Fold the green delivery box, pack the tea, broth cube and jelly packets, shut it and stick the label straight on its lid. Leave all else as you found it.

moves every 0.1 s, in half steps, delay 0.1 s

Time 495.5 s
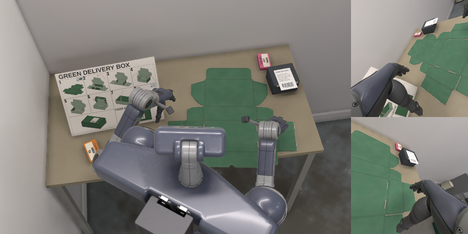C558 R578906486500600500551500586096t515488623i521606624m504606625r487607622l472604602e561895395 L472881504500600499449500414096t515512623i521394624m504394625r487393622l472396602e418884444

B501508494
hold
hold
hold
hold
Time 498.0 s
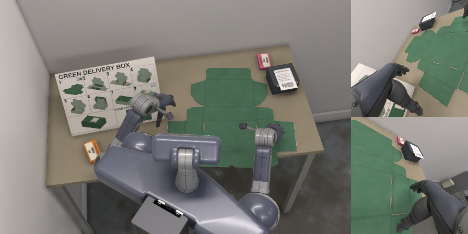C558 R578920486500600500552500585096t515488623i521606624m504606625r487607622l472604602e558909397 L472895506500600499448500415096t515512623i521394624m504394625r487393622l472396602e416898449

L520502503e480476523
L528502504497504502500e474466532
L533504507496504501500e472456539
L536508508494502502500e471446545
L538514504492500503500e473436551
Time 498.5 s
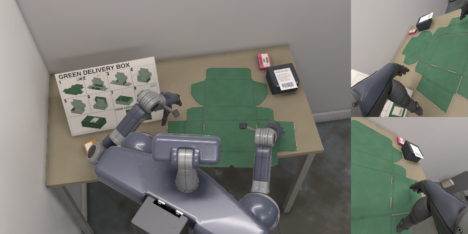C558 R578920486500600500552500585096t515488623i521606624m504606625r487607622l472604602e558909397 L479896508498600496445496416096t515512623i521394624m504394625r487393622l472396602e410890456

L538516504492500506500e475426557
L532520506492496506500e481418557
L526522508492492506500e487412555
L520522510493490508500e496408554
L513520513494488509500e499406548
